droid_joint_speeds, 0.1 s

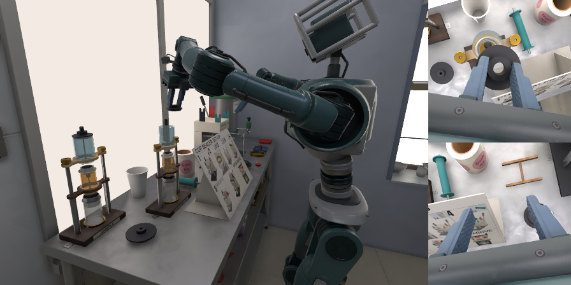R joints 145 82 -122 130 -96 78 47, 421 -327 361, 57 0 -82, 1 -100 1, 68. L joints 112 30 -87 83 -84 83 26, 561 94 423, 37 -21 -90, -50 -87 0, 29. Torso joints 494. Base. Camera 113 872 508, 34 -91 -26, -94 -35 0

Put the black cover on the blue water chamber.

[0.00, 0.00, 0.00, -0.01, 0.00, -0.01, -0.01, 0.38, -0.05, -0.09, -0.01, -0.23, -0.02, -0.03, -0.15, 0.79, 0.000, 0.000, 0.000, 0.00]
